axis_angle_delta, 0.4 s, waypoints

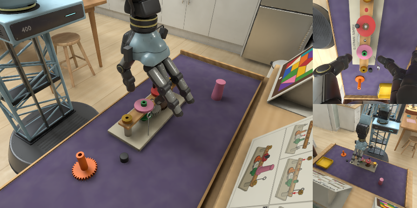R 694 -84 934, 1 0 -100, 100 -8 1, 71, tips 0 -48 176, 30 124 157, 0 46 178, -30 124 157. Camera 934 -463 1277, -35 67 -65, 87 49 4

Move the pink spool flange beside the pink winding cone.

position: -0.1 0.0 -0.3; rotation: 0.18 0.30 0.94 0.3; gripper: 7.1; index: 0.0 -0.1 0.1; middle: 0.0 0.0 0.0; ring: 0.0 -0.1 0.1
